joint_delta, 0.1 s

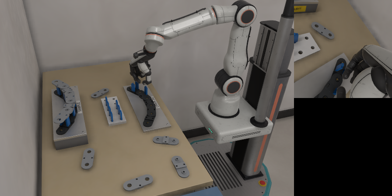R joints 5 -7 114 -47 75 47, 499 -104 87, -12 16 -98, 42 -89 -20, 11, tips 25 44 154, 25 90 156, 9 62 105, -14 57 94, -30 55 84. Torso joints 354. Base. Camera 809 1116 828, -22 -81 -55, -96 27 0

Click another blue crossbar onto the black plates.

R476576416479523536499t500500500i500499500m500500500r500500500l500500500
